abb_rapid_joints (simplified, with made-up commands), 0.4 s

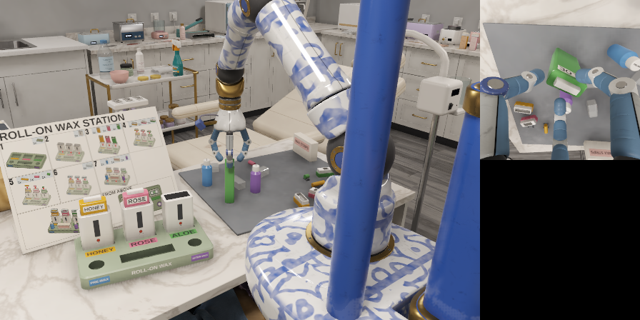R joints -7 41 -23 94 19 50 13, 552 -77 141, -1 0 -100, 81 -59 -1, 46, tips 0 -31 146, 27 16 146, -27 16 147. Torso joints 584. Base. Camera -368 572 622, 74 -55 -39, -59 -81 1
MoveAbsJ [-7.2,40.7,-22.8,94.1,19.5,49.9,12.7], v10, fine, tool0;
g_MoveTo 46.1;
Set_thumb [0.0,-31.0,146.0];
Set_index [26.9,15.9,146.3];
Set_middle [-26.7,15.6,146.7];
Set_torso [584.1];
Set_base [0.0,0.0,0.0];

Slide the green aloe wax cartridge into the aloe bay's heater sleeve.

MoveAbsJ [-6.5,42.4,-21.8,94.3,20.0,47.8,11.3], v50, fine, tool0;
g_MoveTo 32.3;
Set_thumb [0.0,-25.1,147.0];
Set_index [20.8,11.8,146.5];
Set_middle [-19.5,11.7,146.7];
